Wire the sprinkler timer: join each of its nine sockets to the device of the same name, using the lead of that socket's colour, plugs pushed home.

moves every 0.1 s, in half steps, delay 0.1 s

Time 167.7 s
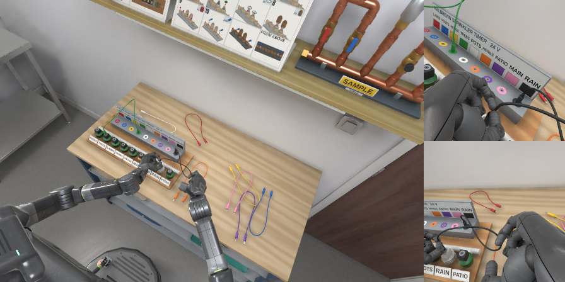C555 R495745364443572539557500582013t517527606i517567608m506543574r490540566l479539560e530720249 L465766397574557535543500410000t519461604i521446606m506456572r490460564l479461558e366766347

L491522499t500494498i500506498m500500497r500500497
L491530499t500495498m500500497r500500497l500500498
L492536501i500506498m500500497r500500497l500500498
L494540502t500496499i501506498m500500497l500500498
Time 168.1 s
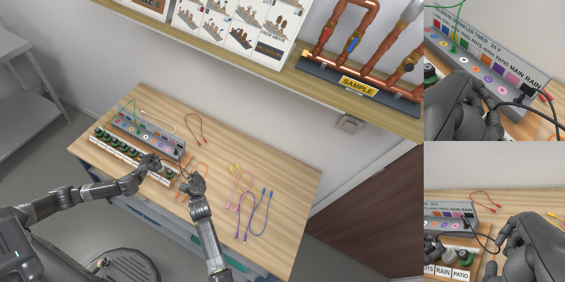C555 R495745364443572539557500582013t517527606i517567608m506543574r490540566l479539560e530720249 L464767397575556536543501410000t519461604i519446606m506456568r490460560l479460555e365766348

L494542502m500500497r500499497l500499498
Lt499494499m500500497l500499498
L493538498t499492497m500499498
Lm500499498r499499499l500499499
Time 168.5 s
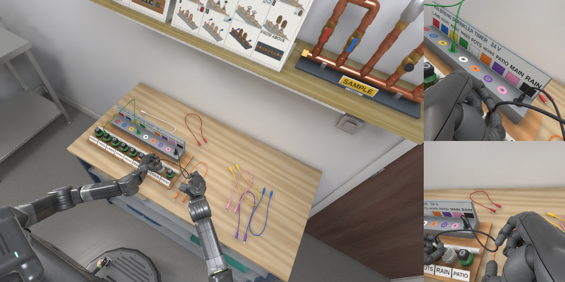C555 R495745363443572540557500582013t517527606i517567608m506543574r490540566l479539560e530720249 L464768398575555536543501410000t519463605i520448604m506456564r490459557l479459552e365767347

hold
Lt499492497r499498499
hold
L492540496
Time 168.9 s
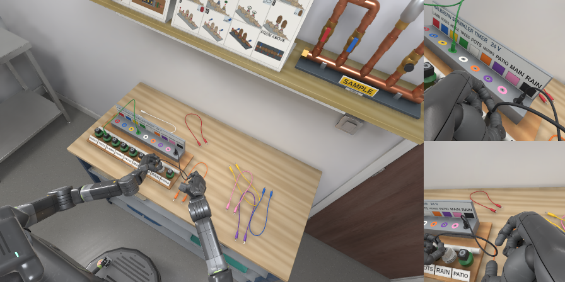C555 R495745363443572539557500582013t517527606i517567608m506543574r490540566l479539560e530720249 L464768398575556536543501410000t519463605i520448604m506455562r490458556l478458551e365767347

L491542497
hold
hold
L493520498498500501500t499493497i500502501m500500501
